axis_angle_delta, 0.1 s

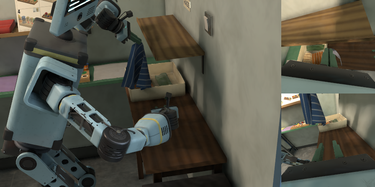R 477 -99 156, 0 96 -27, 100 0 1, 30. L 426 155 398, 71 22 -67, -11 -91 -41, 2. Base. Camera 252 -1578 994, 8 89 -45, 99 -13 -8

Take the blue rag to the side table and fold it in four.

right position: 0.0 0.8 -0.1; rotation: 0.95 -0.01 0.32 1.6
left position: 0.0 -0.3 -1.3; rotation: 0.72 0.70 0.00 2.1; gripper: 0.2
base: 0.0 0.0 0.0
